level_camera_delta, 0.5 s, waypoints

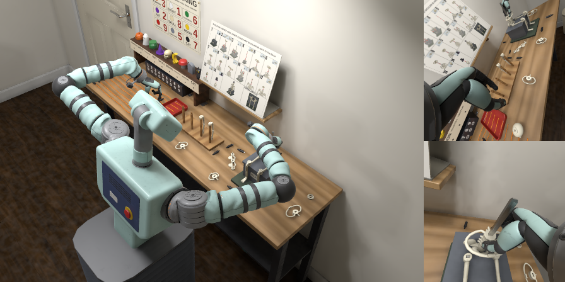R 266 1234 1283, -7 93 36, 98 -1 20, 18, tips 13 18 104, 13 59 106, 6 38 55. L -252 1159 1529, 0 100 -1, -99 0 -13, 14, tips 13 -21 105, 13 -58 106, 6 -37 62. Base. Camera 1409, 1 68 73, 100 -1 0

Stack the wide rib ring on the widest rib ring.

R501488498500501500501i500502499m499499507 L500500500500500500499t500500500i500500500m500500500 B500500500
